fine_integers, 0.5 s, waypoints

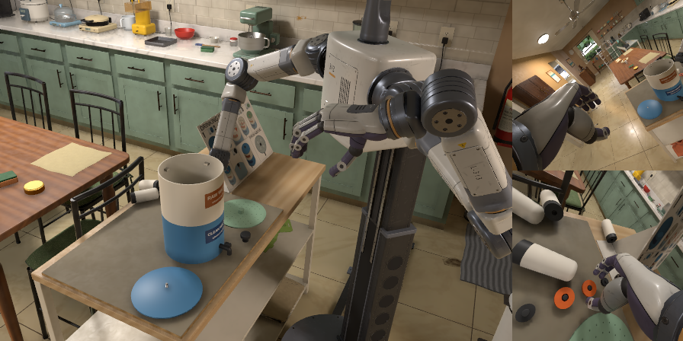R 407 -420 853, 0 0 -100, 1 -100 0, 48, tips 15 16 125, 24 78 126, 6 79 126, -10 40 66, -21 39 60. L 394 428 1432, 30 -28 -91, -66 63 -41, 50, tips 15 -14 125, 21 -79 125, 4 -79 125, -13 -80 121, -27 -82 110. Base. Camera 707 1023 1776, -28 -83 -49, -95 31 3
40667,-42038,85306,31407,157,-14,4755,1463,1578,12480,2386,7815,12554,593,7850,12580,-961,4002,6605,-2090,3882,5973,39408,42849,143221,-11483,26824,-5746,4986,1480,-1434,12471,2126,-7948,12540,360,-7892,12526,-1274,-8001,12145,-2740,-8166,10956,0,0,0

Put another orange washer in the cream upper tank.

40666,-42126,82860,31355,163,-44,4792,1474,1554,12481,2383,7863,12555,589,7856,12576,-964,4008,6602,-2064,3875,5979,39432,42862,143211,-11484,26825,-5746,4979,1468,-1445,12471,2130,-7943,12543,368,-7864,12530,-1262,-7996,12161,-2746,-8181,10955,-13,-8,-1
